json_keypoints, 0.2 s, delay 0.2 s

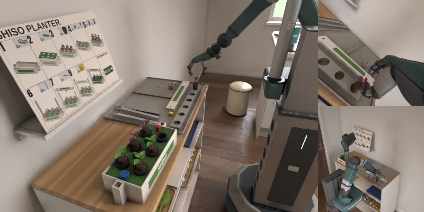R 46 557 974, 0 9 -100, 0 100 9, 44, tips 15 17 124, 21 77 125, 4 77 125. Base. Camera -1096 350 1438, 80 32 -51, 35 -94 -4
{"arm": {"points": [46.3, 546.0, 1093.6, 46.2, 524.8, 971.1, 46.4, 588.9, 977.0], "thumb": [15.0, 17.1, 123.9], "index": [21.4, 76.5, 125.1], "middle": [3.8, 76.5, 125.3]}, "base": [0.0, 0.0, 0.000]}

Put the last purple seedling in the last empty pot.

{"arm": {"points": [46.2, 547.9, 1077.3, 46.3, 526.7, 954.9, 46.5, 590.8, 960.7], "thumb": [15.1, 16.9, 123.9], "index": [21.3, 76.4, 124.9], "middle": [3.9, 76.6, 125.3]}}
